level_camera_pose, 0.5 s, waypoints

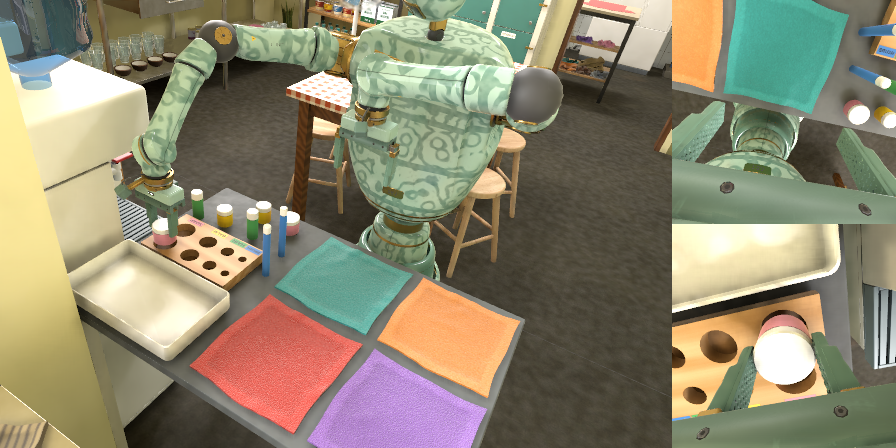R -339 738 956, -1 100 -1, -86 0 50, 53. L 113 520 930, 0 100 0, -87 0 50, 110. Base. Camera 816, 6 58 81, 99 -11 0
R415685489499600499414500550053 L528630483500600500413500550110 B500500500

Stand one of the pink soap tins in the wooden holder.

R415687489499600499414500550049
